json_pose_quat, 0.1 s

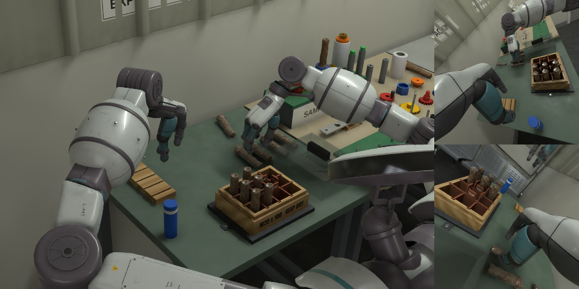R 821 -273 81, 7 2 -100, 3 100 2, 24, tips 21 27 153, 22 88 155, 9 54 93. L 758 95 253, 0 0 -100, -49 87 0, 34, tips 21 -20 153, 21 -95 155, 9 -54 93. Base. Camera -321 857 1126, 64 -54 -55, -63 -78 3
{"right": {"position": [0.821, -0.273, 0.081], "rotation": [0.035, 0.017, 0.999, 0.010], "gripper": 0.024, "thumb": [0.021, 0.027, 0.153], "index": [0.022, 0.088, 0.155], "middle": [0.009, 0.054, 0.093]}, "left": {"position": [0.758, 0.095, 0.253], "rotation": [0.002, -0.253, 0.967, 0.002], "gripper": 0.034, "thumb": [0.021, -0.020, 0.153], "index": [0.021, -0.095, 0.155], "middle": [0.009, -0.054, 0.093]}, "base": [0.000, 0.000, 0.000]}

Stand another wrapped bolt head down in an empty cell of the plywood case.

{"right": {"position": [0.820, -0.273, 0.064], "rotation": [0.037, 0.018, 0.999, 0.008], "middle": [0.009, 0.054, 0.092]}, "left": {"position": [0.758, 0.096, 0.253]}}
